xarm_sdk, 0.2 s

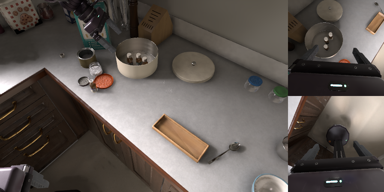R 307 14 272, 0 0 -100, 0 -100 0, 110. L 416 619 183, 62 -11 -78, -16 -99 1, 110. Camera 498 -16 645, 3 60 -80, 100 -6 -1
right.set_servo_cartesian([306.9, 14.4, 271.7, 179.9, 0.1, 0.1])
right.set_gripper_position(850)
left.set_servo_cartesian([416.1, 618.8, 183.4, 179.6, -39.1, -9.1])
left.set_gripper_position(850)

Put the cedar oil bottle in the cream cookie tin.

right.set_servo_cartesian([306.8, 14.3, 271.7, 179.8, 0.1, 0.1])
left.set_servo_cartesian([399.7, 599.7, 197.5, 179.2, -39.1, -9.2])
